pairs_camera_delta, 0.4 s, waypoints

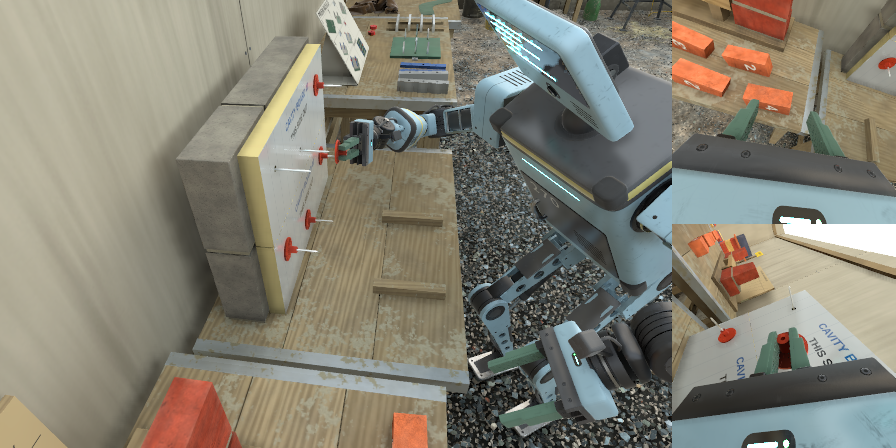R 19 -176 1070, -49 39 -78, -1 -90 -44, 15. L 232 230 601, -77 45 46, 7 -65 75, 68. Base. Camera 862, -4 -76 -65

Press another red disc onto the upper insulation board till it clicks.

R: position x=-19 y=-1 z=+3 rotation rx=+0.0 ry=-0.2 rz=-0.2 grip=-15 | base forward=+0 left=+0 turn_left=+0.0
